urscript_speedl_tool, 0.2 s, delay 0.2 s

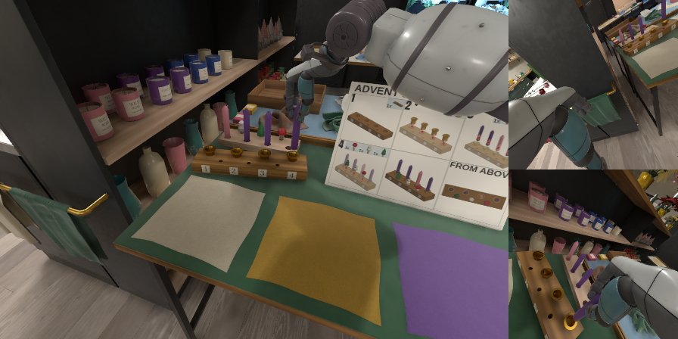R 121 256 598, -1 100 3, -39 -4 92, 12, tips 22 42 153, 30 73 154, 5 75 154. L -582 293 186, 0 100 0, -7 0 -100, 119, tips 21 13 152, 30 -130 154, 6 -130 154. Base. Head 4 37. Camera 447, 0 60 80, 100 0 0

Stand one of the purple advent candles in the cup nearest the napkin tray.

speedl(in_tool([0.004, 0.002, 0.000, -0.02, -0.03, -0.03]), a=5) # right
rq_move(255) # right
set_thumb([0.000, 0.000, 0.000]) # right
set_index([0.000, 0.000, 0.000]) # right
set_middle([0.000, 0.000, 0.000]) # right
speedl(in_tool([0.000, 0.000, 0.000, 0.00, 0.00, 0.00]), a=5) # left
rq_move(0) # left
set_thumb([0.000, 0.000, 0.000]) # left
set_index([0.000, 0.000, 0.000]) # left
set_middle([0.000, 0.000, 0.000]) # left
set_base([0.000, 0.000, 0.00])
set_head([0.00, 0.00])
